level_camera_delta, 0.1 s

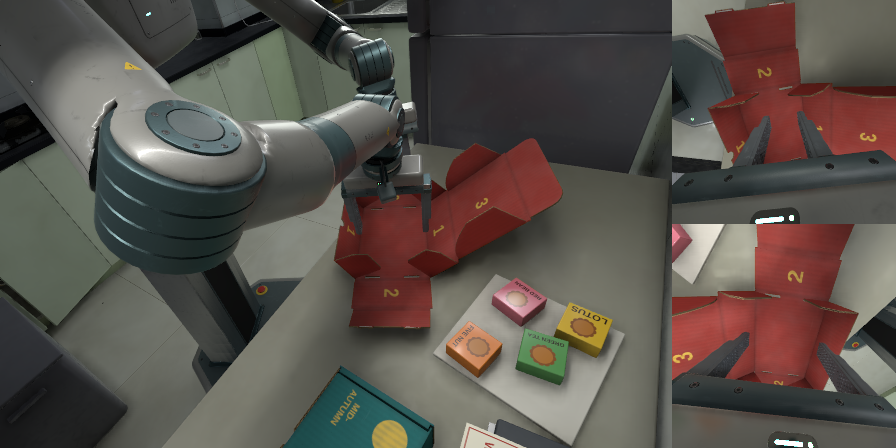R 22 496 554, 4 98 21, -99 1 15, 119. L 50 488 678, 10 99 -13, 98 -12 -13, 47. Base. Camera 585, -12 65 76, 98 18 0

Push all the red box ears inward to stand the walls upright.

R501481451496499502507 L503490539497501512535 B500500500
